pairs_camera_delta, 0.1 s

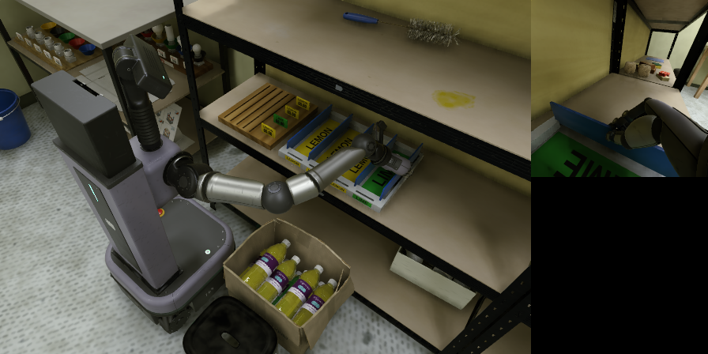R 438 -33 1189, 43 14 89, 77 46 -44, 1, tips 13 32 105, 19 45 106, 3 46 105, -10 45 102. Base. Camera 1521, 0 -67 -74

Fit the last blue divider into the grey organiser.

position x=-1 y=+2 z=+1 rotation rx=+0.5 ry=+0.5 rz=-0.1 grip=-1 thumb thumb_x=+1 thumb_y=+10 thumb_z=-3 index index_x=-1 index_y=-7 index_z=-2 middle middle_x=+0 middle_y=-1 middle_z=+0 ring ring_x=+0 ring_y=-1 ring_z=+0 | base forward=+0 left=+0 turn_left=+0.0
